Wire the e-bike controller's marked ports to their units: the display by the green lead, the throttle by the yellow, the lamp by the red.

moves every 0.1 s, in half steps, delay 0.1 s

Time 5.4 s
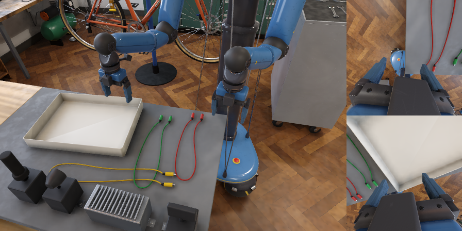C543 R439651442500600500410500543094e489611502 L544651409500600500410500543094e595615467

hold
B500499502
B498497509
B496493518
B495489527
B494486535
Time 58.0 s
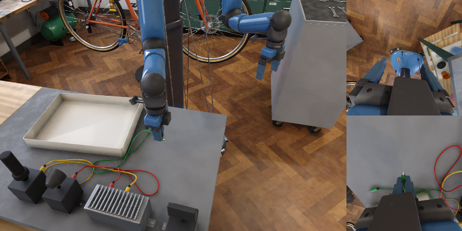C543 R481662396498600500462500407011e477614476 L597651475500600500421500439094e568615546

R493498447499562497500
R491498444495562496500
R493500441492562493500
R491500438488562492500
R490498435484560492500
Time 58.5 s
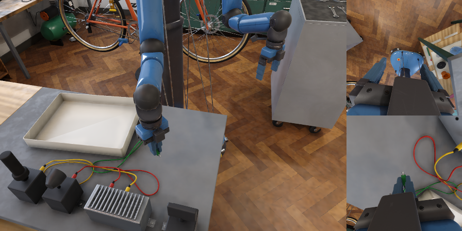C543 R479663380502600497417500445011e476610463 L597651475500600500421500439094e568615546

R489498433482560492500
R489498431481560494500
R489498431480558497500
R488498435479556499500
R486498441480552502500
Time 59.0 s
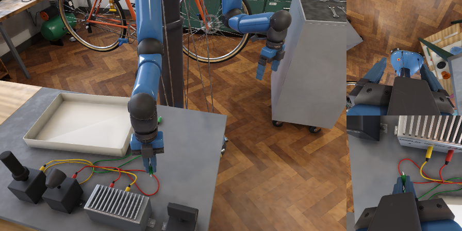C543 R476663361500598479400500499010e476606454 L597651475500600500421500439094e568615546

R488496454485542501500
R493498470489528501500
R497498484495514503500
hold
hold
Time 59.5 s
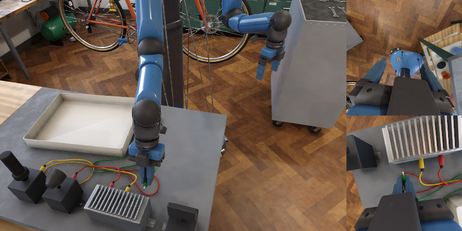C543 R474662352491595470404500527011e477604449 L597651475500600500421500439094e568615546

hold
hold
R498514493
R495526484
R493524477
R493516477499500497500
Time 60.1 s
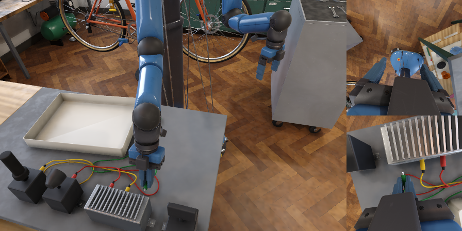C543 R473665350491595470404500527011e477602447 L597651475500600500421500439094e568615546

R494506481
R494500485
R495498484
R497498484
R496498482
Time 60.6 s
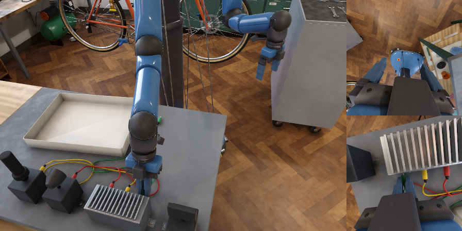C543 R472667345492595470404501527011e476598441 L597651475500600500421500439094e568615546

R495498477
hold
hold
hold
hold
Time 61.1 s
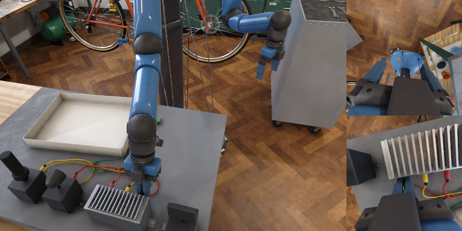C543 R471667343493596471404501527011e476596438 L597651475500600500421500439094e568615546

R499500491
R501500496
R502500501
R503498505
hold
hold
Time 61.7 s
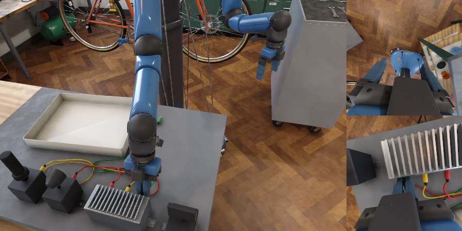C543 R471667343492595470404501527011e476597440 L597651475500600500421500439094e568615545

hold
R503498505500498500519
hold
R503498505502500501500
hold
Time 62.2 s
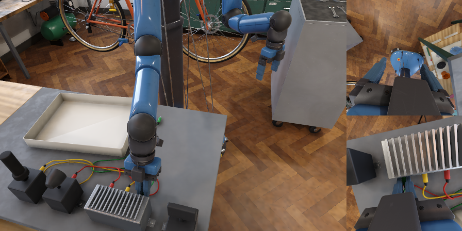C543 R471668344493595470404501526017e476597440 L597651475500600500421500439094e568615546

hold
hold
R501490503
R503470509
R505454523500490500500
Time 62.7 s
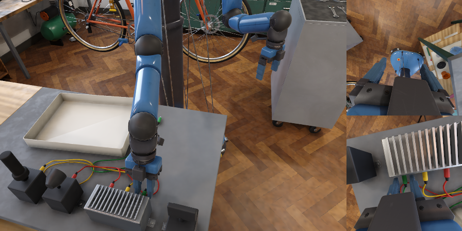C543 R472666344492595470404500527030e476598441 L597651475500600500421500439094e568615546

R508448539500476500500
R508462551502460501500
R507484555503446499500
R506500557504438499500
R506508557504436501500
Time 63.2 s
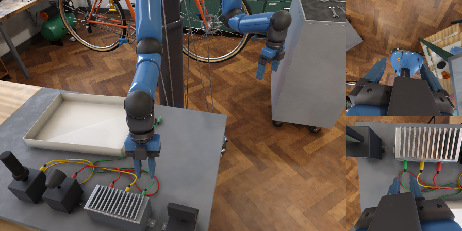C543 R474656355501595470400500498030e475605452 L597651475500600500421500439094e568615546

R508508558504436501500
R508508558504436501500
R507506559502436501500
R505506561502436501500
R505508561503436503500
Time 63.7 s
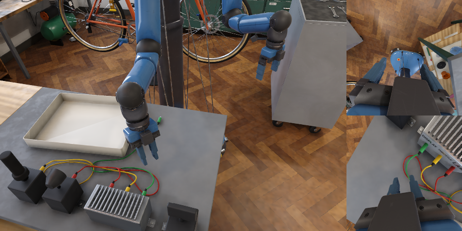C543 R476658371516596478419500441030e473610463 L597651475500600500421500439094e568615546

R506508559503436503500
R506508559501436503500
R504506558501436503500
R503506560501436504500
R503508560501436504500
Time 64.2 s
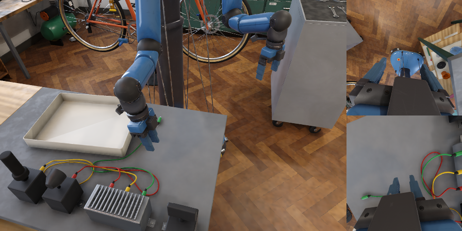C543 R477660387523597492468500405030e473613471 L597651475500600500421500439094e568615546

R503508560501436503500
R501506559501436503500
R501506559501436504500
R502506558499436504500
R501508559499436504500
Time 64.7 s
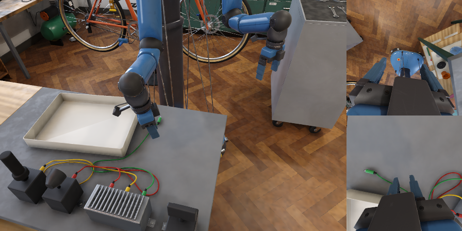C543 R477662404520598506529500404030e474615479 L597651475500600500421500439094e568615546

R501508559499436504500
R500506557499436502500
R500506557499436502500
R500508557497438501500
R501506555497438501500
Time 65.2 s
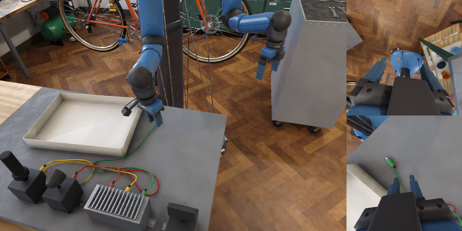C543 R477664420511598514579500438030e475617491 L597651475500600500421500439094e568615546

R501504547497448501500
R501504534497462501500
R500504519500476500500
R500502506500490500500
R499500502
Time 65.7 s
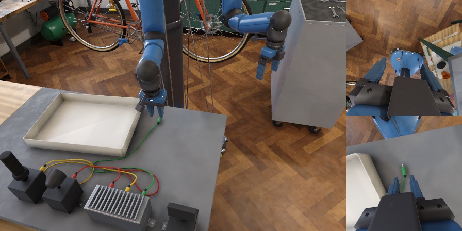C543 R477665431504599515597499476030e476617501 L597651475500600500421500439094e568615546

hold
hold
R503510505507500498500
R503524509516500497500
R504536514520500496500
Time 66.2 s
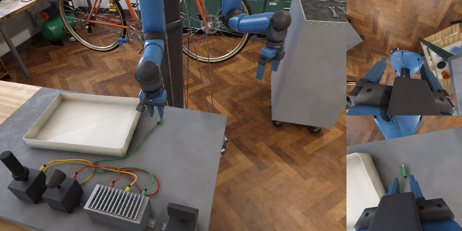C543 R478666432505598517597499477030e476617501 L597651475500600500421500439094e568615546

R504542512520500496500
R504540508514500496500
R501530503
R499516502
hold
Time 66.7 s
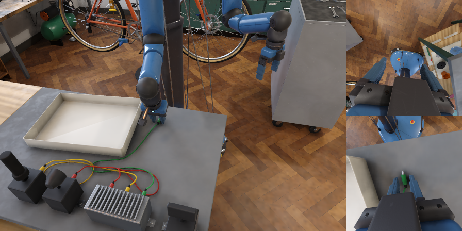C543 R478677434507595531597500477030e476617496 L597651475500600500421500439094e568615546

hold
R499500502500500500470
hold
hold
hold
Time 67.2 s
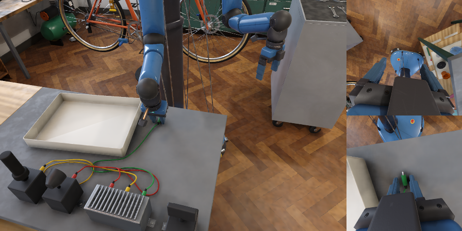C543 R478677434507595530597500477030e476617496 L597651475500600500421500439094e568615546

hold
hold
hold
hold
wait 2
R503484491495504503500
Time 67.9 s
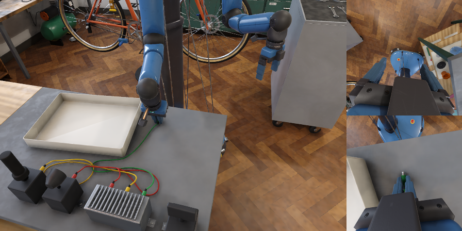C543 R478677434507595531597500477011e476617496 L597651475500600500421500439094e568615546

R505466479491512503500
R510446463486524504500
R515436450484536505500
R520448441488548504500
R521470437495558503500
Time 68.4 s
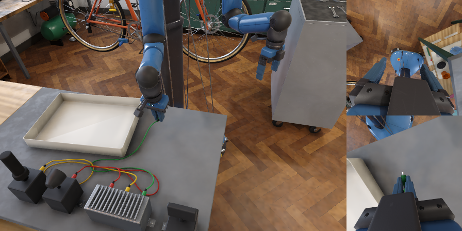C543 R481665425509598518590500456011e476617495 L597651475500600500421500439094e568615546

R521486437499562502500
R523494438500562500500
R522498440501562498500
R520498439501564496500
R520498439501564496500
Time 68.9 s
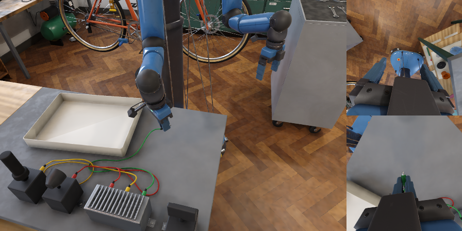C543 R487662408517598510550501414011e476616482 L597651475500600500421500439094e568615546

R520500439501564498500
R520500439499564497500
R520500439499564496500
R518500439499562496500
R518500441499562497500
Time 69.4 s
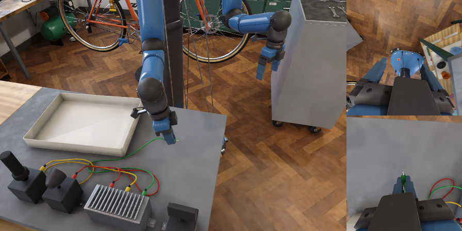C543 R493662391523597499491501400011e476613472 L597651475500600500421500439094e568615546

R518498441499564497500
R518498439497564497500
R518498439497564497500
R517498438499564497500
R516500440498562499500
